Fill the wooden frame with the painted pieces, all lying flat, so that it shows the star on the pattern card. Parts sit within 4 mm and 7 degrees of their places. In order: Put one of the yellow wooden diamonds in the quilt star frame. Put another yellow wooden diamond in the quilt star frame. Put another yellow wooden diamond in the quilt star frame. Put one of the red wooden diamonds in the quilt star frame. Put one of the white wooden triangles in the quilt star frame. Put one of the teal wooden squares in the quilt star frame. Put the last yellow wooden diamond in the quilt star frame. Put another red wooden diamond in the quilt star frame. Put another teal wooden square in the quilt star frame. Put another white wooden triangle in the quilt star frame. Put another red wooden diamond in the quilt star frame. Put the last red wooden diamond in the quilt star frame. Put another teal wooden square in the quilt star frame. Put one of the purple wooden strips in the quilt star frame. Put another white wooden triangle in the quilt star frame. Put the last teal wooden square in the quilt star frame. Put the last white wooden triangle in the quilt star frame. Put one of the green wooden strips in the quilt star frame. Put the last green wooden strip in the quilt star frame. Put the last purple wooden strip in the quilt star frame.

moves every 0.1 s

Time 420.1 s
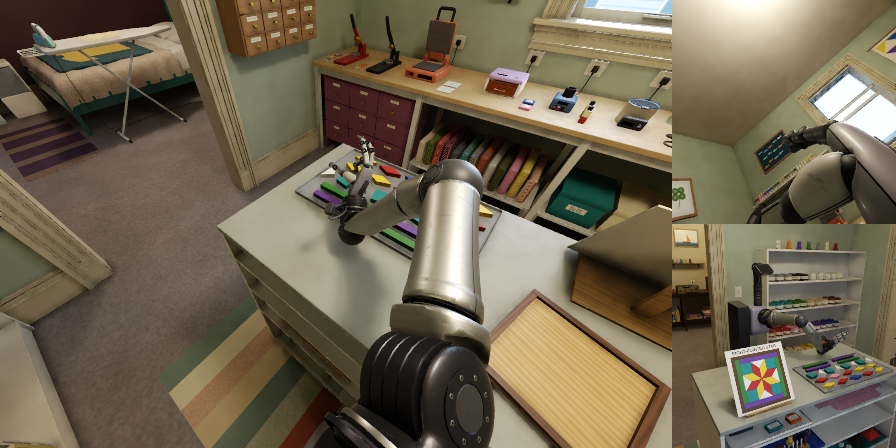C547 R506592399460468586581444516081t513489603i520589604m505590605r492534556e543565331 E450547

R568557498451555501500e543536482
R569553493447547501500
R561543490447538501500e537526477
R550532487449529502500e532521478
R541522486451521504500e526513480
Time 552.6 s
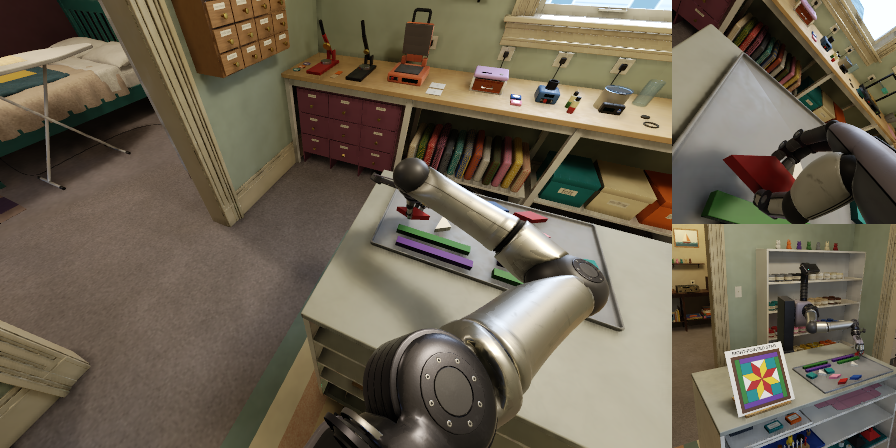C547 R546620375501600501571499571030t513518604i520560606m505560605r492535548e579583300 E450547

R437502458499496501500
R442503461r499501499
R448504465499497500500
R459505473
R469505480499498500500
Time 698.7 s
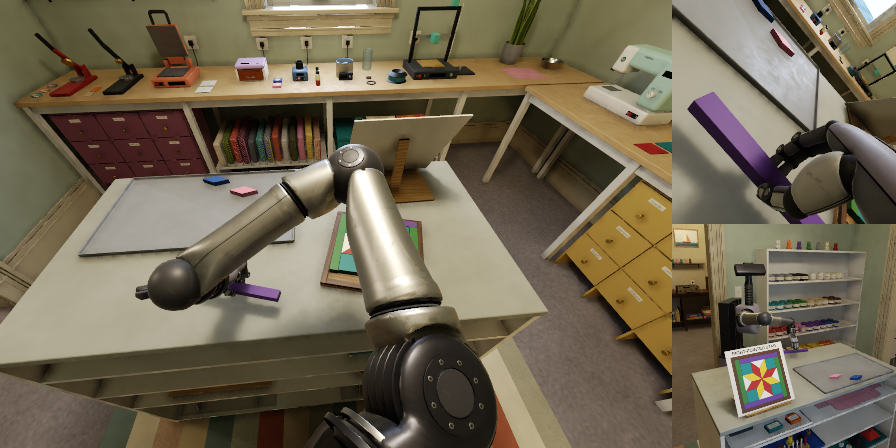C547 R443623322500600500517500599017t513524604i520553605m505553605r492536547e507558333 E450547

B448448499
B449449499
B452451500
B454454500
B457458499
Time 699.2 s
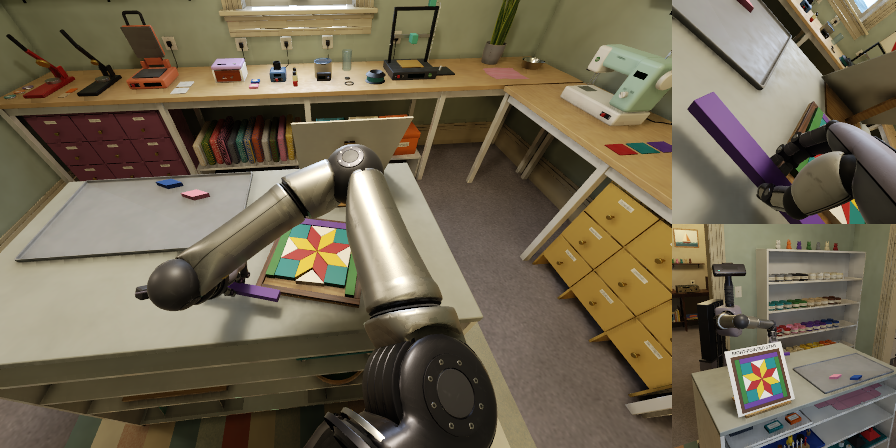C547 R443623322500600500516500599017t513524604i520553605m505553605r492536547e503558332 E450547

B461462499
B465466500
B470470500
B475475500
B481480499
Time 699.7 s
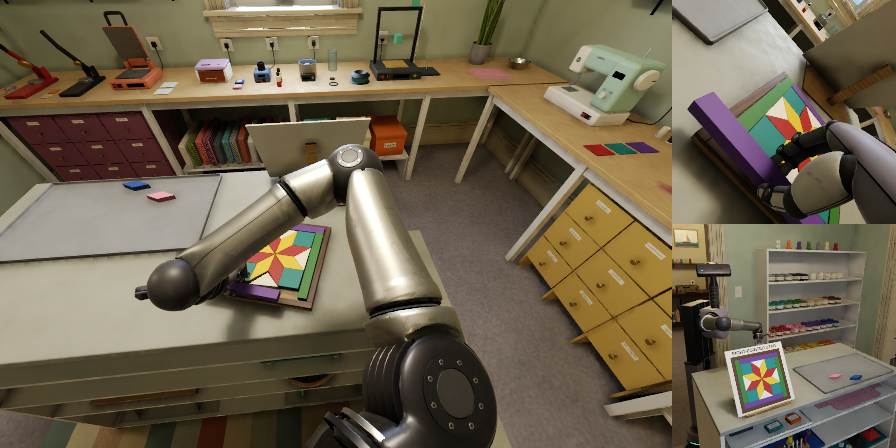C547 R443623322500600500516500599017t513524604i520553605m505553605r492536547e503558332 E450547

B486486500
B492492500
hold
hold
hold
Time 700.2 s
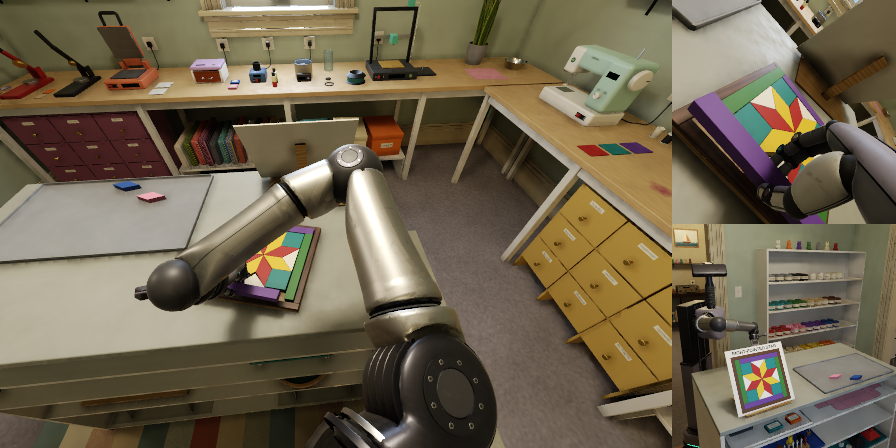C547 R443623322500600500516500599017t513524604i520553605m505553605r492536547e503558333 E450547

hold
hold
hold
hold
R500502500501499499500
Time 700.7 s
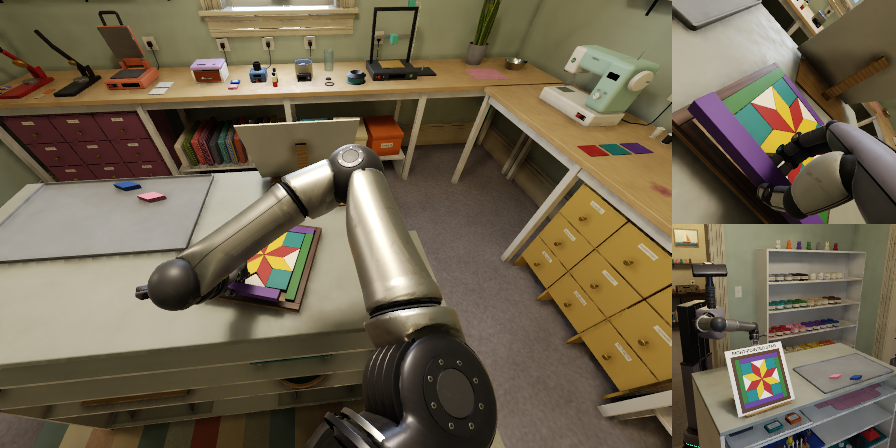C547 R443623322500600500516500599017t513524604i520553605m505553605r492536547e504558333 E450547

R501504502502499498500
R502507502502499498500
R502507501502499498500
R501509500
R500509500
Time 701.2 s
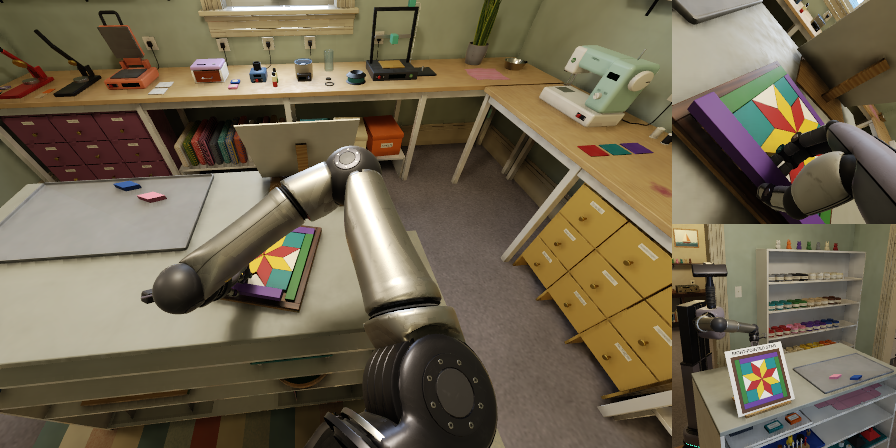C547 R444626323502600503515497599017t513524604i520553605m505553605r492536547e503559333 E450547

R501507502
R503504504
R504501505
R504500504
hold
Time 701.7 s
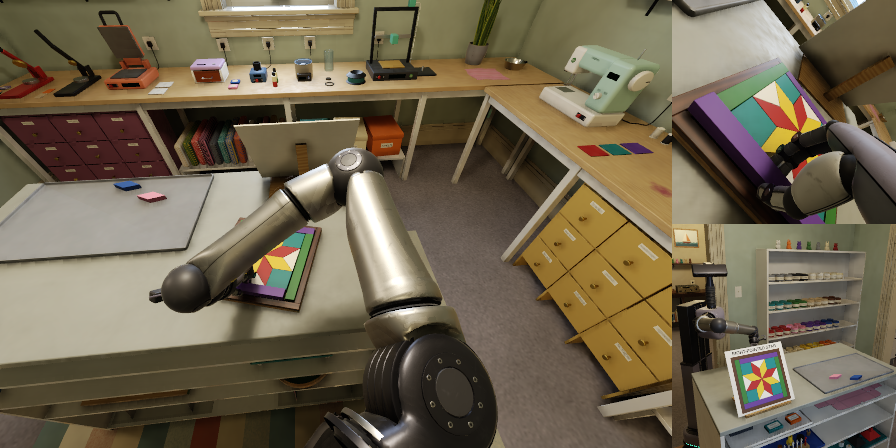C547 R445628325502600503515497599017t513524604i520553605m505553606r492536547e504560333 E450547

R501499501
hold
hold
hold
Rt500513496i500494498m500494497
Rt500506499i500497500m500497499
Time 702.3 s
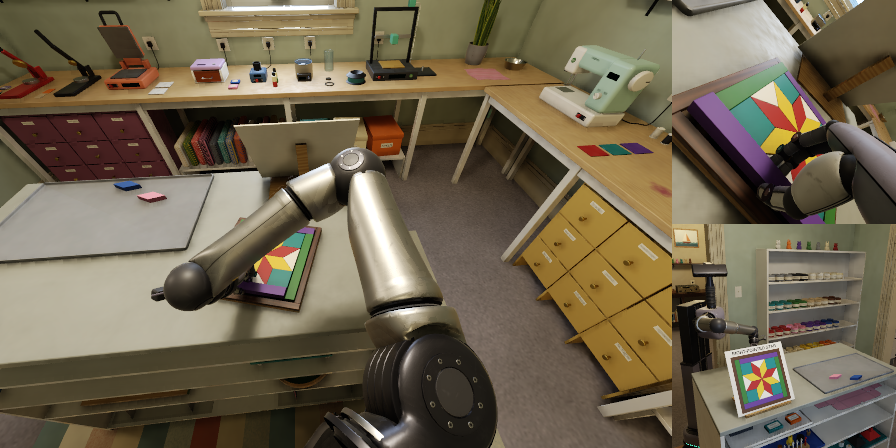C547 R446628326502600503515497599017t513524604i520553605m505553605r492536547e505560333 E450547

Rt500499500i500501500m500501500
Rt500498500i499502500m500502500
Rt500498500i499502500m500502500
Ri500502500
Rm500502500r500499502
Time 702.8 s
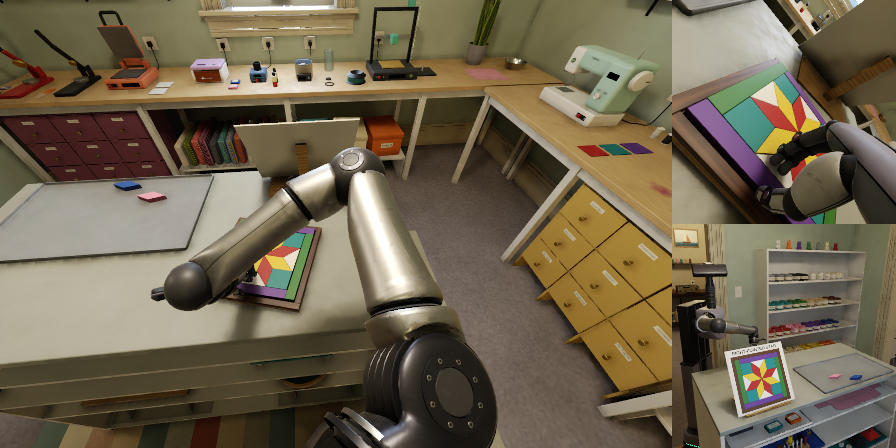C547 R446628326502600503515497599022t513522605i519556606m505555606r492536547e505560333 E450547

R500498498t500497500i500504500m500505500r500499504
R500495499t500500499i500501500m500502500r500499504
R500487499499500501500t500492500i500509500m500509500r500499505
R501478500498500502500t500484500i500516500m500515500r500499504
R504465501498500502500t500477501i500523500m500523500r500499503
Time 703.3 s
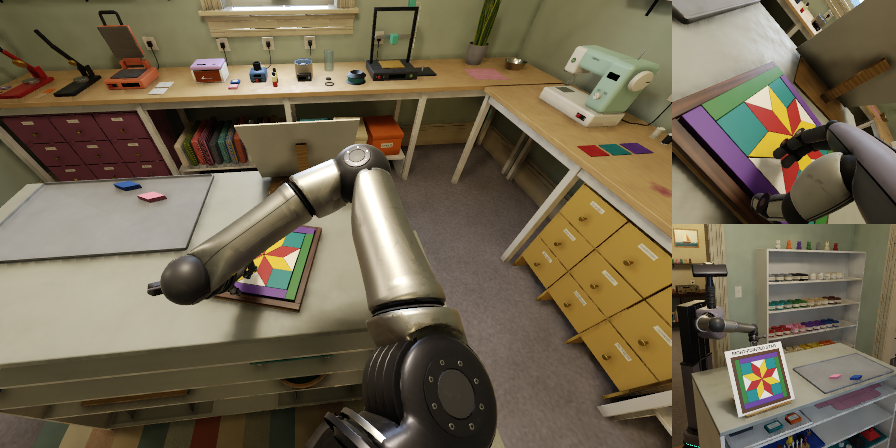C547 R446623326501600501515499599046t513511605i520569606m505569606r492534554e506558333 E450547

R509454504t500481500i500518500r500500502
R519447509499500501500i500510499e534477496
R532447516e549476494
R543460521e558485493
R548479524e561504495
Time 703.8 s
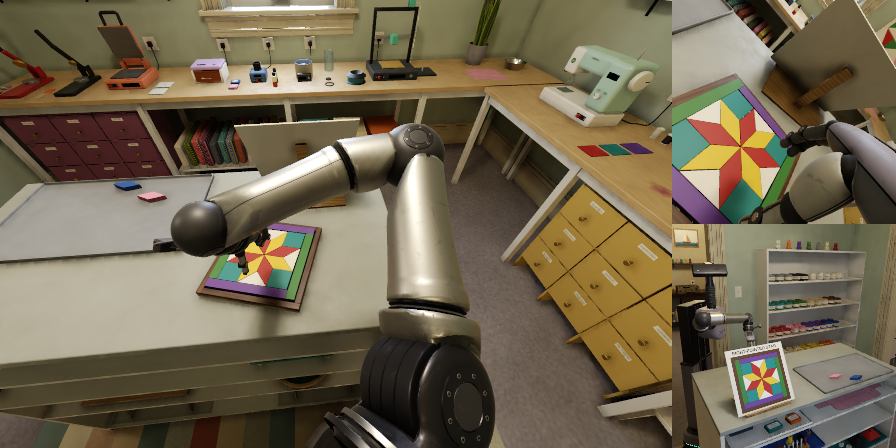C547 R457603332499600500515500599075t513496605i520583605m505583606r492534555e523550332 E450547

R544495522
R535503518
R521504511
R510503504
hold
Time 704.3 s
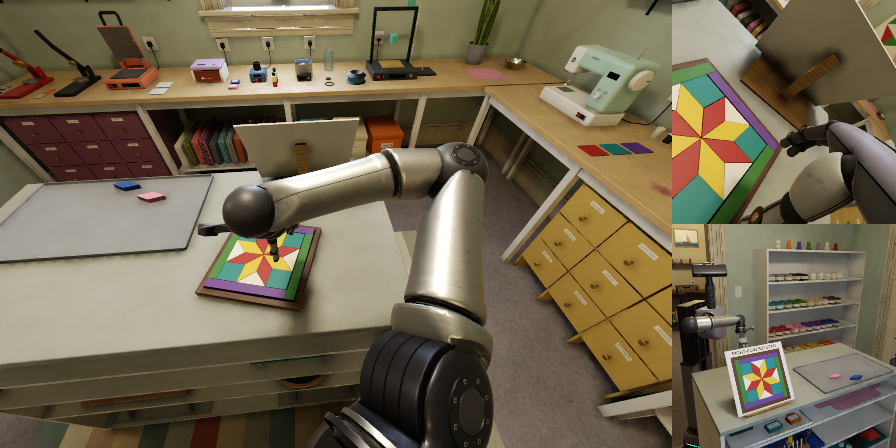C547 R469604338500600500515500599075t513496605i520583605m505583606r492534555e539556330 E450547

hold
hold
hold
hold
hold
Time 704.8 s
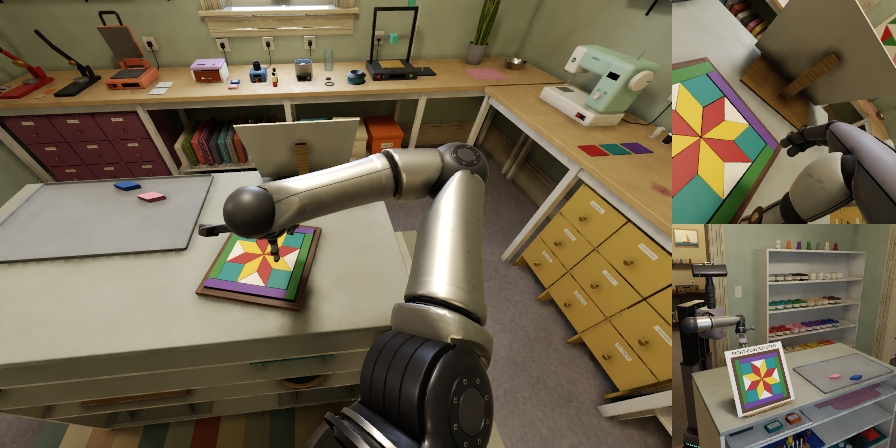C547 R469604338500600500515500599075t513496605i520583605m505583606r492534555e540556331 E450547

hold
hold
hold
hold
hold
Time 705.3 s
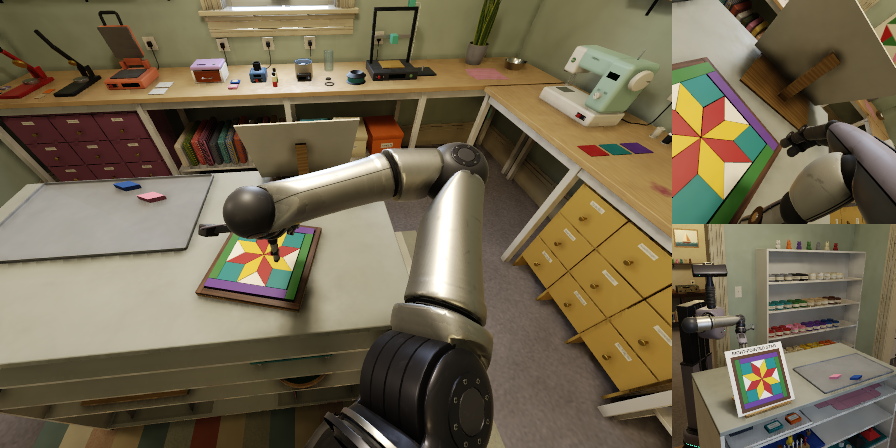C547 R469604338500600500515500599075t513496605i520583605m505583606r492534555e540556331 E450547

done
